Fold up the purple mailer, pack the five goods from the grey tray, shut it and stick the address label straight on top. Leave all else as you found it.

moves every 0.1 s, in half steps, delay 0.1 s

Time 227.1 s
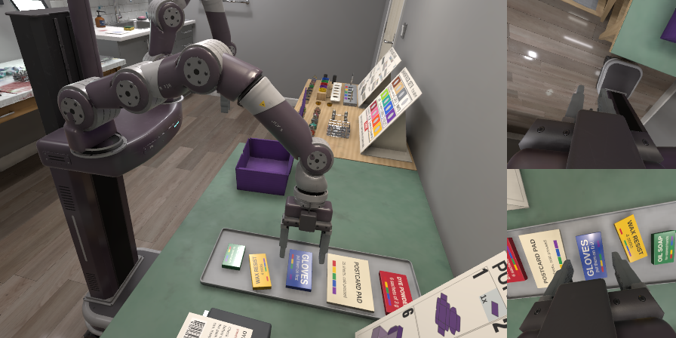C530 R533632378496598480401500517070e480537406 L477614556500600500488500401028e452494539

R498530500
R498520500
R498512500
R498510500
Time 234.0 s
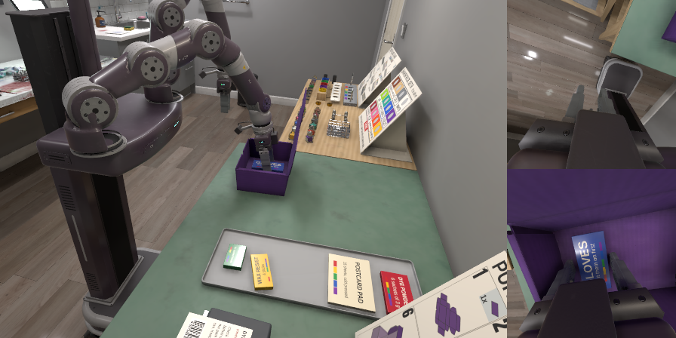C530 R520642495520598497484500401066e469534470 L477614557500600500488500401028e452494539

hold
hold
R498482500
R498458498
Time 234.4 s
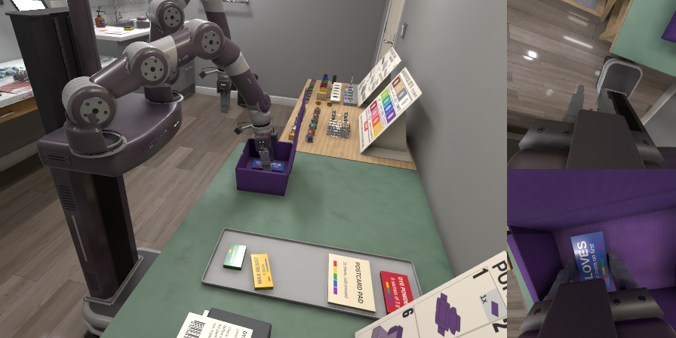C530 R519641495520598496484500401063e469534470 L477614557500600500488500401028e452494539

R498428496
R495406488
R490408464
R487424441
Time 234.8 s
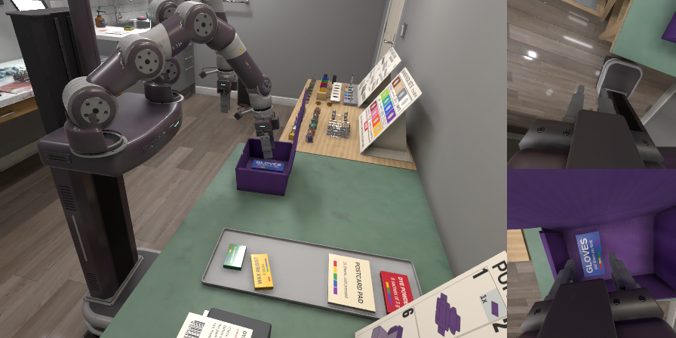C530 R519625493521598497484500401063e465524467 L477614557500600500488500401028e452494539

R484454419
R481480403498502500500
R479492395498508500500
R479498395498516502497
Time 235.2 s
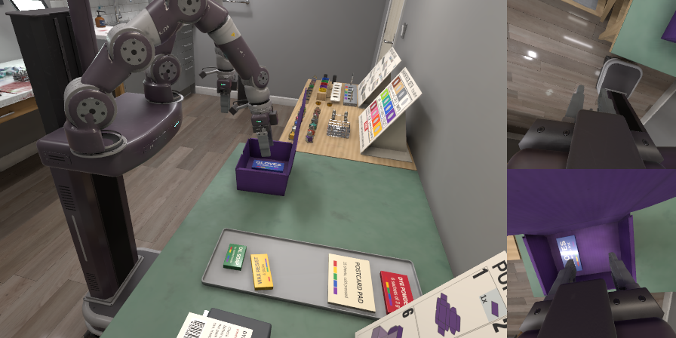C530 R516617474521598497483500401063e460512456 L477614557500600500488500401028e452494539

R478498393500528502507
R478498393500540500500
R476500393498544500500
R478500393498544500500
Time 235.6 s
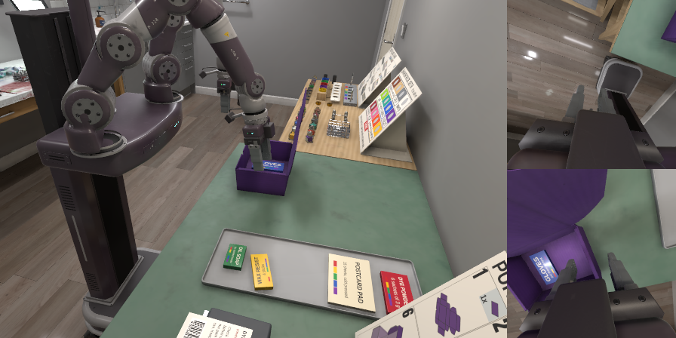C530 R512617451519598493460501408060e459506444 L477614557500600500488500401028e452494539

R478498393498544500500
R478498393498544500500
R482500391498544500500
R486502391498544500500
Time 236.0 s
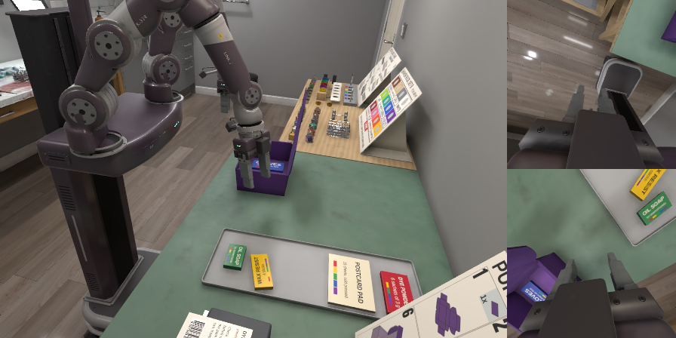C530 R508617428516598487433501426060e458504434 L477614557500600500488500401028e452494539

R492502392498544500500
R498504392498544500500
R502506392498544500500
R507510394498544500500
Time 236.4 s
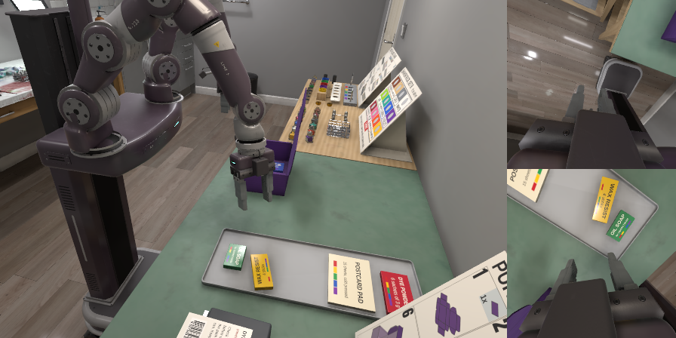C530 R507618405510598482412500452060e459506422 L477614557500600500488500401028e452494539

R509518395498544500500
R511528399498542500500
R509546407498534498500
R508554421498522498500
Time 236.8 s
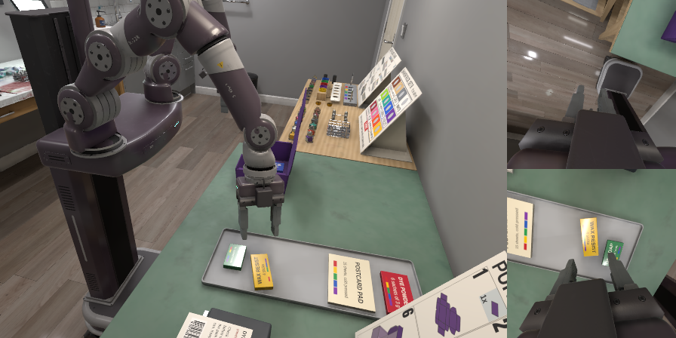C530 R510624383503598480402500482060e464513410 L477614556500600500488500401028e452494539

R504536454498510498500
hold
R498498498
hold
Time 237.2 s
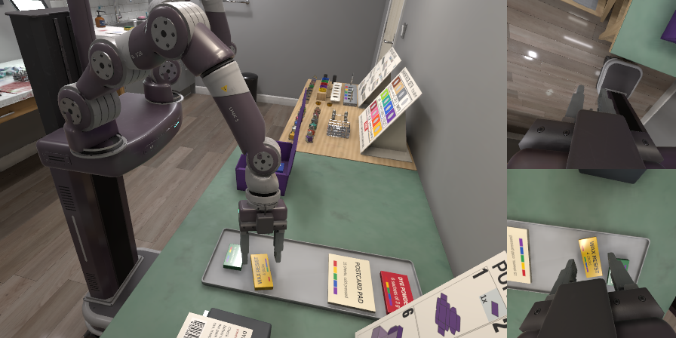C530 R510630375502598480401500489060e468520403 L477614556500600500488500401028e452494539

R500502498500502500493
R504520500
R504536502
R502538502
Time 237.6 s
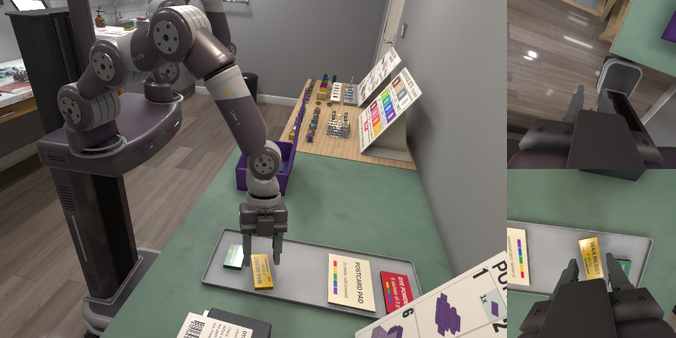C530 R511635375502598480400500490053e470523403 L477614556500600500488500401028e452494539

R500530500
R498520500
R496514500
R498510500
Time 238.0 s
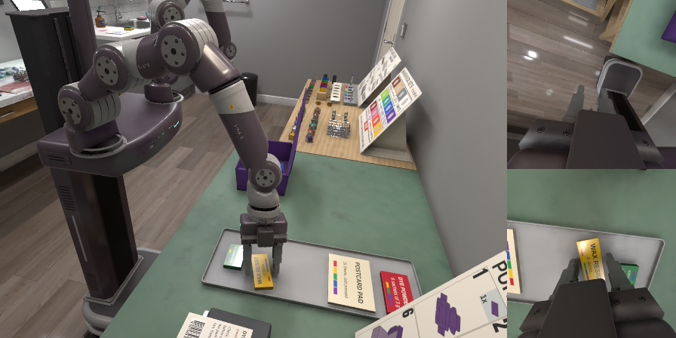C530 R511640375502598480401500490053e472527402 L477614556500600500488500401028e452494539

R498508500
R498504500
hold
R498500500500500500460
